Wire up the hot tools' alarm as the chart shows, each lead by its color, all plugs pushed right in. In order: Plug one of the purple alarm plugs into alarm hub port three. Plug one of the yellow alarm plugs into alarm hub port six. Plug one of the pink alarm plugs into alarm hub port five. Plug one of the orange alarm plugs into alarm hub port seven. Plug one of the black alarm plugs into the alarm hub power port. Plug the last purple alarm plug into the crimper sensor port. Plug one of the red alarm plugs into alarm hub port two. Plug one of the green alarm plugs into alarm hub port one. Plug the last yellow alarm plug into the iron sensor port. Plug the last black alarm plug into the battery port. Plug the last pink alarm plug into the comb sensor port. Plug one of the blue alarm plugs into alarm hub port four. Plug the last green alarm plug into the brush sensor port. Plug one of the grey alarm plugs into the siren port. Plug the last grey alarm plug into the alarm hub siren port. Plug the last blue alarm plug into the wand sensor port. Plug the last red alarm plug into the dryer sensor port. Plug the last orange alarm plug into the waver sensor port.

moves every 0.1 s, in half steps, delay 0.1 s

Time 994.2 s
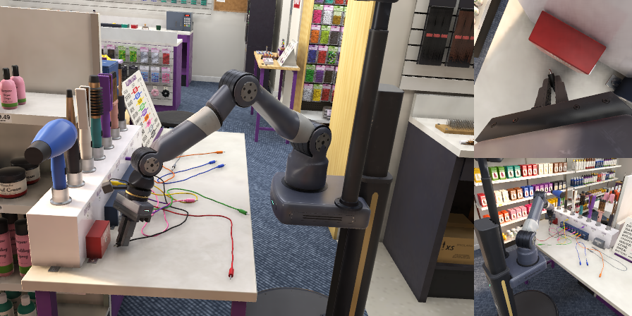C520 R433656507475593474428500570011e507553564

R541412553500538500500
R557426575502556498500
R570452593502570498500
R572476605500576500500
R564494615500566500500
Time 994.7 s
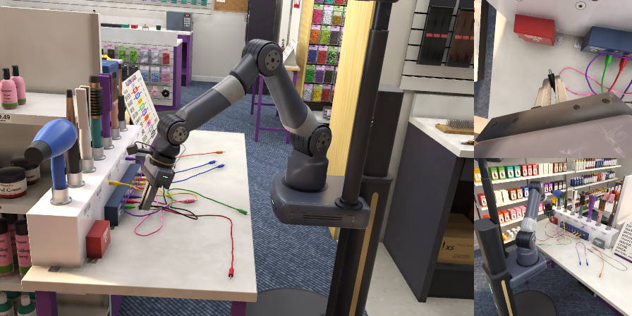C520 R447638526467594488468501595011e524533574

R550506623500550500500
R529510627500530498500
R513508630502514498500
R505504630
R501504630
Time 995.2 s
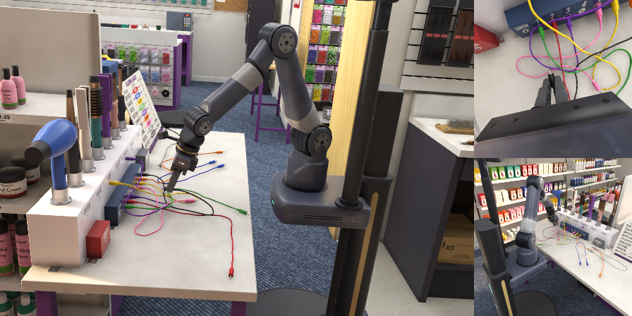C520 R456639563466594499500501600011e531525589

R501504628
R501504628
R499502630
R497504628
R490506624
